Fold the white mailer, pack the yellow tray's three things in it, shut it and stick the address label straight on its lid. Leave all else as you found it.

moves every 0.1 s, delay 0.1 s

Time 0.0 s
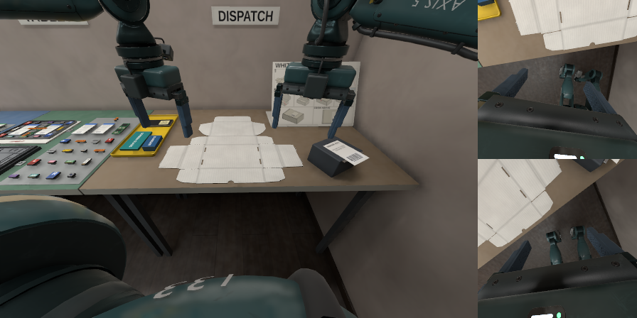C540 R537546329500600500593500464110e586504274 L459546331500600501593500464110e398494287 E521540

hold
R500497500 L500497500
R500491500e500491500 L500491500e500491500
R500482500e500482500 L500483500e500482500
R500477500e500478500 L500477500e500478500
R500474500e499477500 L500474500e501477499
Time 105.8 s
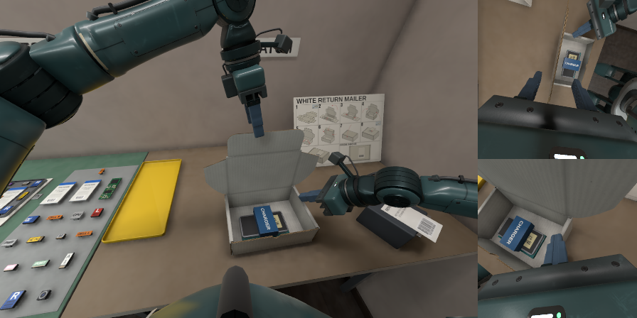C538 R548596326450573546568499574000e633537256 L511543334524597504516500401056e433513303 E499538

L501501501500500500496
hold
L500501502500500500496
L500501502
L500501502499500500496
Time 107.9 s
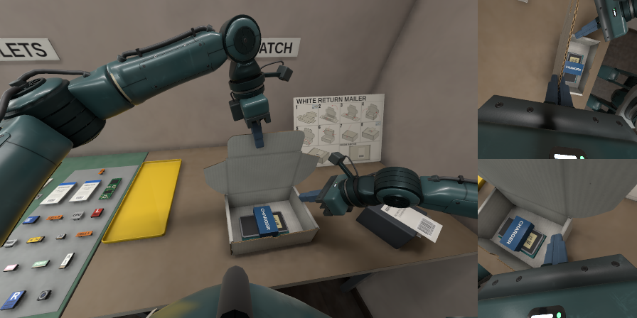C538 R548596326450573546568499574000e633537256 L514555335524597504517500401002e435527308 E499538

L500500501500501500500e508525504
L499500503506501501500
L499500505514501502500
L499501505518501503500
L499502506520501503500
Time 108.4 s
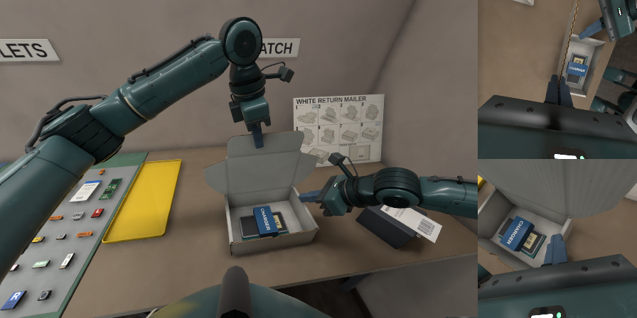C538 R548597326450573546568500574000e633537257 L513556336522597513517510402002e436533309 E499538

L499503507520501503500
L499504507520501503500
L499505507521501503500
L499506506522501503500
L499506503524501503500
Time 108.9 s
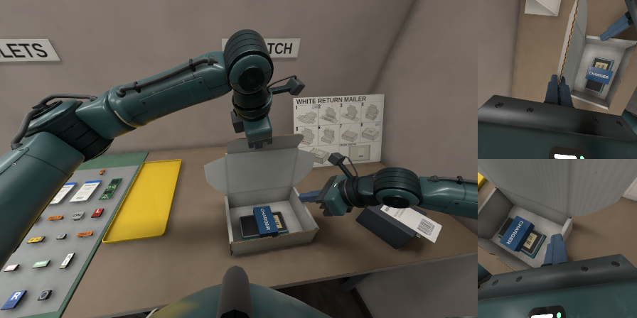C538 R548597326450573546568499574000e633537257 L513557338516585550514549414002e433531308 E499538

L500507500526501504500e499494499
L500508499527501504500e503493499
L500508498528501504500
L500508498527501504500
L500509499526501504500
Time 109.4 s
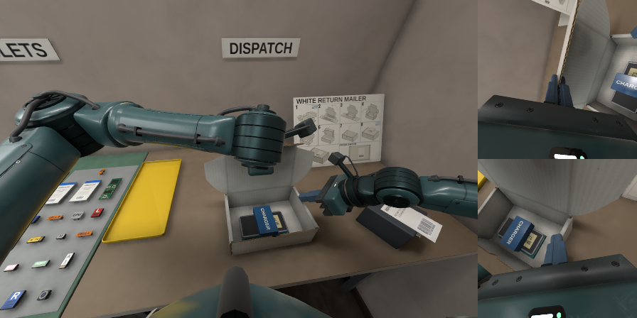C538 R548596326450573546568499574000e633537257 L513559336510551586508585449002e436528308 E499538

L500509500526501503500
L500510500526501503500
L500510501526501504500
L500510502526500504500
L500509503523500503500e514521502
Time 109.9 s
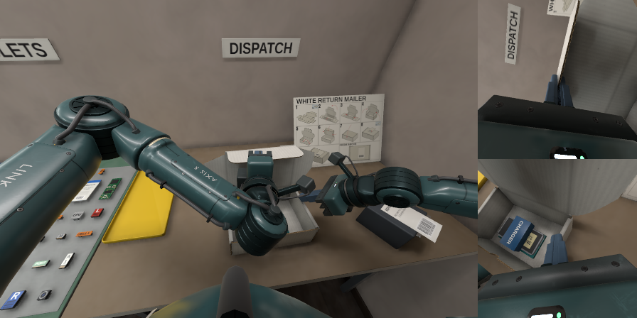C538 R548596326450573546568499574000e633537257 L514563335508502600500600498002e449531309 E499538

Re499499505 L501507503518501502500e493549503
L499506504516500501500e484559500
L499503503504499500500e483545497
L499497502483499497500e480525497
L499492500468499494518
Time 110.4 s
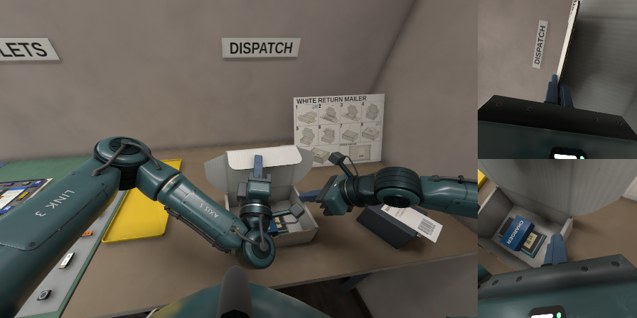C538 R548596326450573546568500574000e633537256 L514565335510477597495597523002e444551309 E499538

L500490496463499494500
L501489491463500494536e498504500
L501488487464501494500e506498500
L502490488473501496500e507495501
L501496494487500498500e504496501
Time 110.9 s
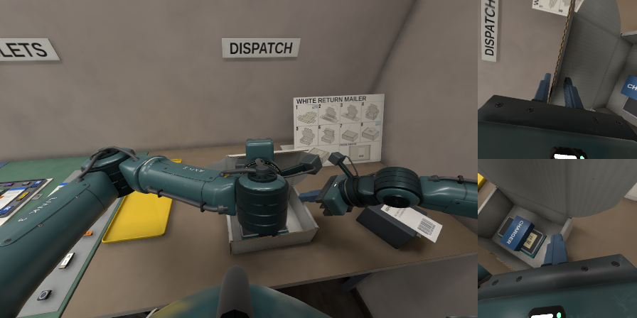C538 R548596326450573546568499574000e633537257 L514559330511546588507588453035e442553308 E499538

hold
hold
L501500502
R502507500 L500496494e500488502
R502499500 L498487479e500457504
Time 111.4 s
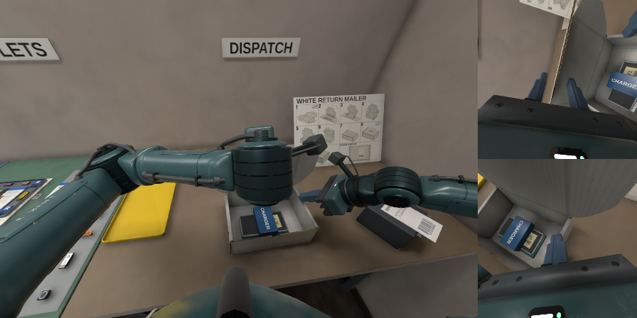C538 R548596326450573546568499574000e633537256 L514558329511552585509585447040e442553308 E499538

R502487501499500499500 L486482472e490442501
R502471502500498500500 L467483475e472452496
R504465505499492500540 L452487484500500500500e453464490
R509467511498484500500 L447490493e439466482
R512470515499478501500 L448495501496501499500e428474472
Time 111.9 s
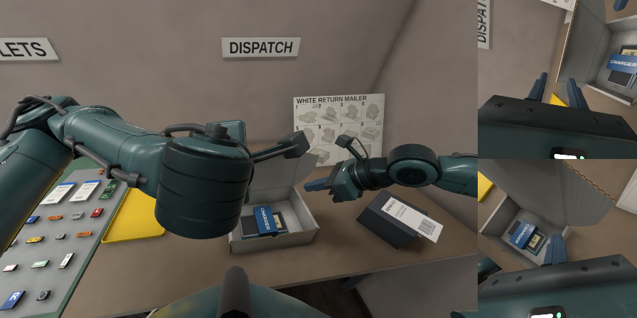C538 R551583328446575538558501581007e634534254 L496549317511551585509585448040e423526304 E499538

R513472516499475502500 L453502512488503494500e418503464
R514474517499473502500 L458508523481506489500e418529456
R515474521499471502500 L465515533474508485500e433537454
R516473525499472503500 L471516539470509483500
R513476532499476502500 L474516542470510481500
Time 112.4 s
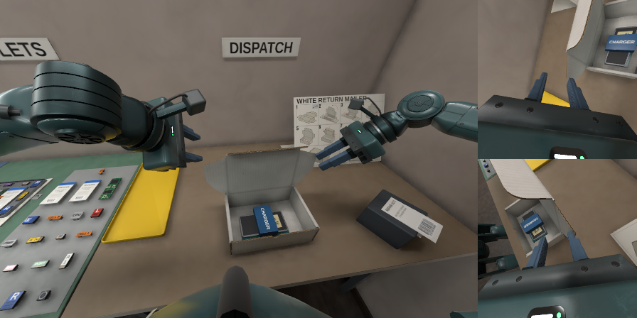C538 R559568339432573504511505599040e627529268 L474554330534574557517555418040e386537283 E499538

R508481537499481501500 L474514541470510480500
R502486537500488501500 L474513539471509482500
R500491535500495500500 L477511536473509483500
R499496529e475504528 L482508528478508486500
R498498522 L486506521484505490500
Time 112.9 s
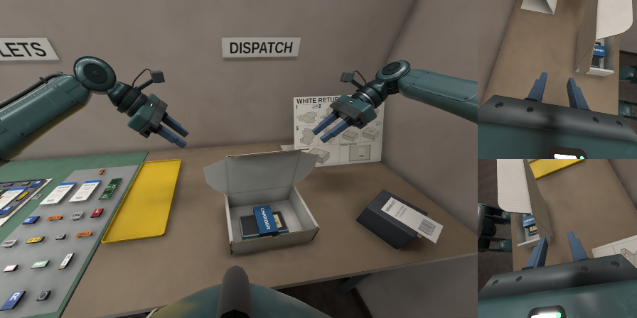C538 R560560358431572489490506599040e611527289 L460560350566575509511502401040e389546285 E499538

R499500512 L493503511492503495500
L498500503498501498500
hold
R501500500500500500500
L500501501
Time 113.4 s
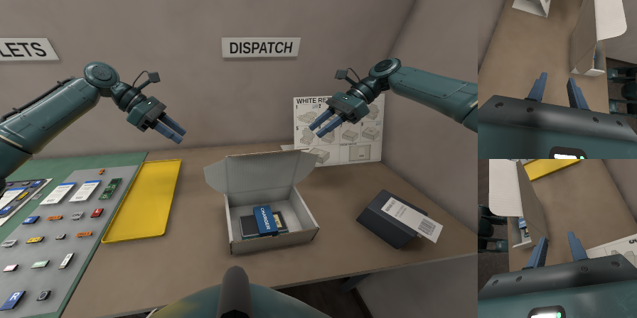C538 R559560361431572489491506599040e608527292 L458561353570572502509494401040e391547288 E499538

hold
hold
B496497502
B488491505
B478483509
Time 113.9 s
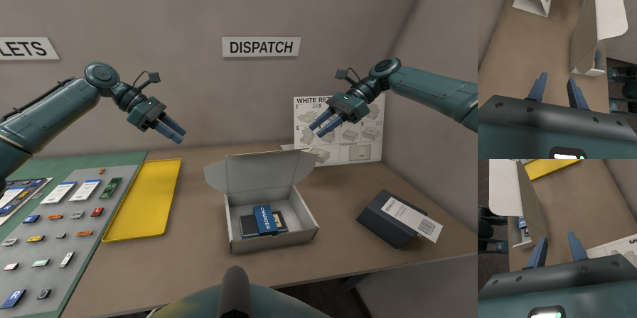C538 R560560361431572489491506599040e608527292 L458561353570572502509494401040e392547287 E499538

R501499498 B470476513
B463472516
B459469518
B457467519
B457466519
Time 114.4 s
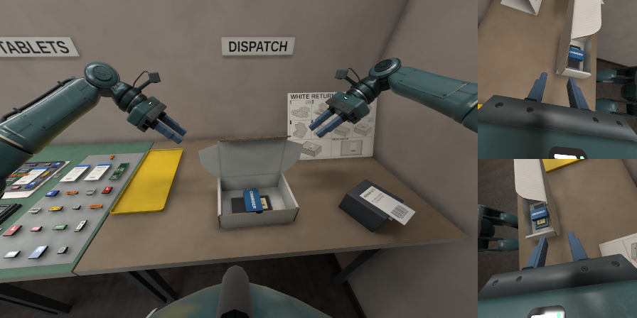C538 R559560361431572489491506599040e608527292 L458561353570572502509494401040e391547288 E499538

B459468518
B463471517
B469476514
B477482510
B486489506
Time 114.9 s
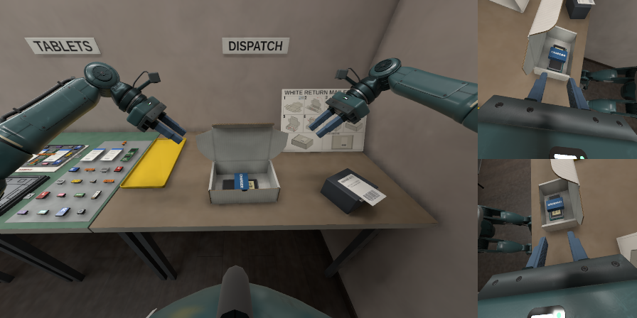C538 R559560361431572490491506599040e608527293 L458561353570572503509495401040e391547288 E499538

hold
hold
hold
hold
hold
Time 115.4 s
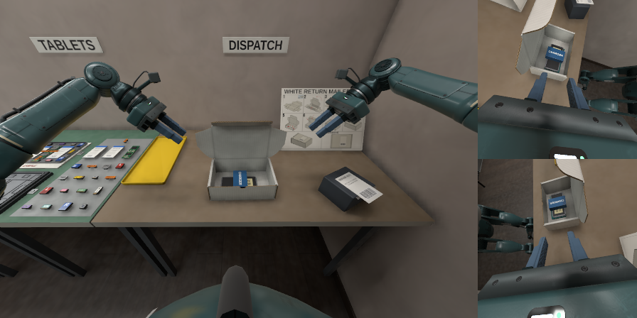C538 R559560361431572489491506599040e608527292 L458561353570572502509494401040e391547288 E499538

hold
hold
R497501505 L500501506
R494503510501501500500 L500503512501501500500
R490505515 L499505519
R488506519501502500500 L499505524501501500500
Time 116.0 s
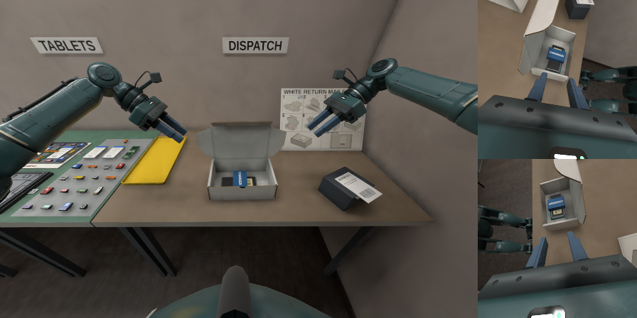C538 R558561364431572490492505600040e604528295 L458562357570572502508495400040e395547291 E499538

R484508523502502500500 L499506529501502500500
R482509526502502500497 L499508533502502500497
R480512525502502500500 L502512532502502500500
R479515520502502500500 L506514528502502500497
R481517511501502500497 L512516518
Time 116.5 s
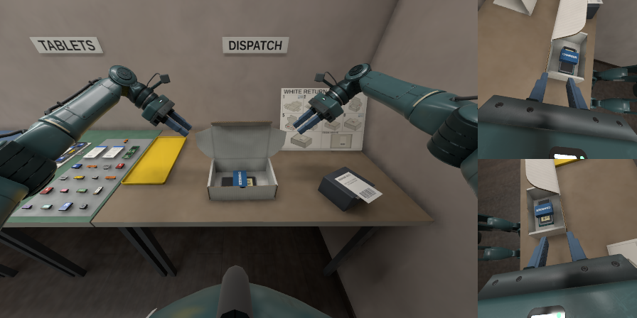C538 R548566376431572495495502600037e589532305 L458567373570571501504497400034e411544301 E499538

R483516504 L516517507501500501497
R486513500500500500497 L514515501
R490509499 L510511500500499500497
R495506499500500500497 L505506501
L502502500500500500497
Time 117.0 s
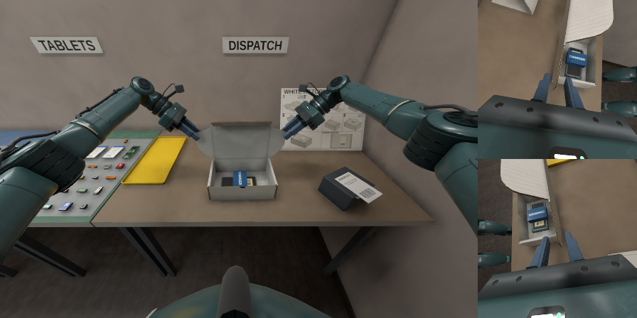C538 R540573378431572496496502600031e588535305 L464574376569572502504498400028e414547303 E499538

R500500500500500500497
L500500500500500500497
R500500500500500500497
L500500500500500500497
R500500500500500500497
